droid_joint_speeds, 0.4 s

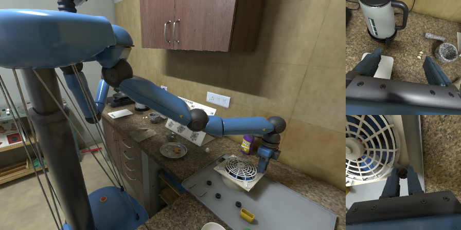R joints 55 54 42 0 -96 46, 445 -737 823, 0 0 -100, 98 -19 0, 21. L joints 28 10 134 27 -104 158, 513 339 957, 70 -12 -71, -16 -99 0, 94. Torso joints 567. Base. Camera -283 -775 1326, 73 57 -39, 63 -78 3

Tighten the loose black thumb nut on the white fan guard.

[0.00, 0.00, -0.02, 0.00, 0.01, 0.07, 0.84, 0.00, 0.00, 0.00, 0.00, 0.00, 0.00, 0.00, 0.000, 0.000, 0.000, 0.000]
